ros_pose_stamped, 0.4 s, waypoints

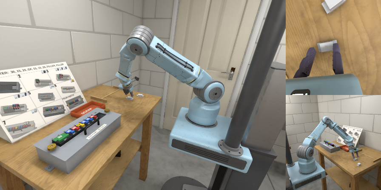R 544 -99 942, -6 -50 -86, -99 11 0, 42. Camera 104 747 1325, 35 -86 -37, -91 -40 6
pose: {position: {x: 0.5437, y: -0.0994, z: 0.9418}, orientation: {x: 0.645, y: -0.719, z: 0.173, w: 0.195}}
gripper: {position: 0.0417}

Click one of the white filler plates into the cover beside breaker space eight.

pose: {position: {x: 0.5446, y: -0.0993, z: 0.9232}, orientation: {x: 0.644, y: -0.719, z: 0.173, w: 0.194}}
gripper: {position: 0.0017}
